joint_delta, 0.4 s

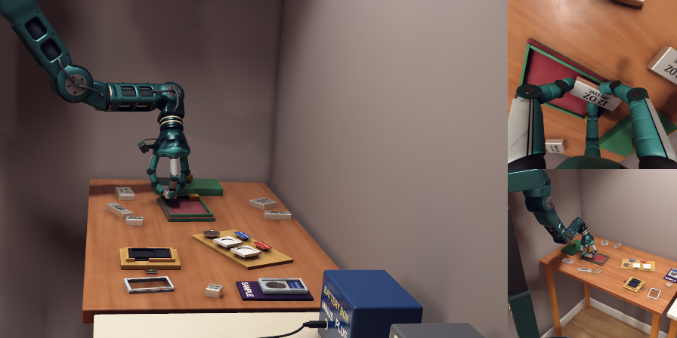R joints -44 28 62 -39 -99 -79, 440 256 909, 0 0 -100, -51 86 0, 38, tips 0 -39 151, 18 11 151, -19 11 152. Torso joints 826. Base. Camera 1111 -1521 1393, -24 95 -21, 96 26 7

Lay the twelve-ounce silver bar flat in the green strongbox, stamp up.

R504507475506517515485t500517495i460486470m543486467 B500500500
